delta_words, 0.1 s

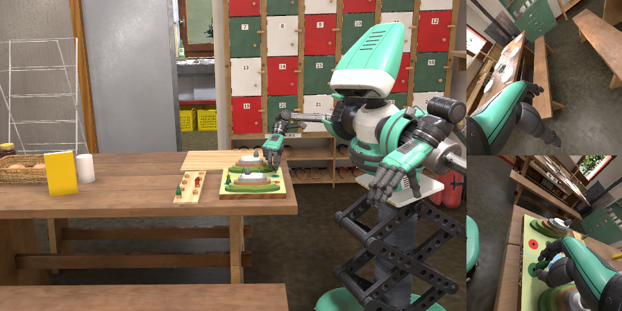R 161 624 1908, -3 100 -4, -49 -5 -87, 13, tips 15 32 124, 24 61 125, 6 59 125, -10 43 56, -22 42 51. L 354 408 998, 1 100 0, 96 -1 27, 96, tips 15 12 123, 21 -106 124, 4 -106 125, -13 -107 122, -28 -104 102. Base. Camera 693, -1 29 96, 100 3 0

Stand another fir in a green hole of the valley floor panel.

R left 1 down 3 close 13t501510497i499496499m500495498r500500500l500500500 L right 0 B500500500
